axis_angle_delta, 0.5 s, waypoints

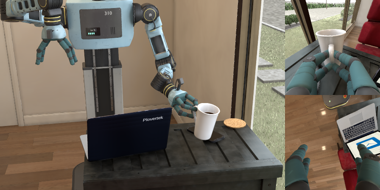R 544 -190 376, 0 0 -100, 26 97 0, 112, tips 19 -66 131, 19 66 131, -19 66 131, -19 -66 131. L 579 334 134, 81 46 -35, 49 -87 -1, 0, tips 18 2 129, 19 -5 131, -19 -5 129, -19 4 129. Camera 1967 -73 752, -93 13 -35, 15 99 -2

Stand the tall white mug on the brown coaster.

right position: 0.0 0.0 0.0
left position: -13.7 14.7 -0.4; rotation: 0.43 -0.47 0.77 11.3; thumb: 0.0 -1.7 -1.1; index: 0.0 3.1 -2.3; middle: 0.0 2.7 -1.8; ring: 0.0 -2.7 -1.9
